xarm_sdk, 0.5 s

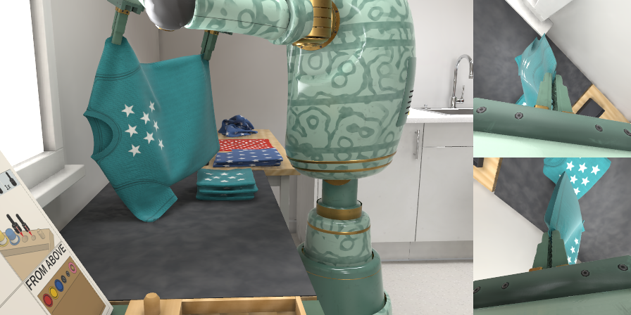R 379 66 1222, 30 -1 -95, -92 25 -29, 3. L 487 324 1256, 35 -1 -94, 77 -57 29, 4. Base. Camera -193 1213 1180, 38 -90 -20, -92 -38 -1
right.set_servo_cartesian([378.7, 66.0, 1222.4, -162.8, 4.1, -104.0])
right.set_gripper_position(26)
left.set_servo_cartesian([487.1, 324.0, 1255.9, 162.8, -10.8, 57.1])
left.set_gripper_position(31)
base.move(0.0, 0.0, 0.0)

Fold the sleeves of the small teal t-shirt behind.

right.set_servo_cartesian([415.7, 10.7, 1238.4, -156.1, 2.5, -96.6])
right.set_gripper_position(2)
left.set_servo_cartesian([473.5, 302.1, 1279.4, 156.3, -8.4, 70.0])
left.set_gripper_position(5)
base.move(0.0, -0.1, 0.0)
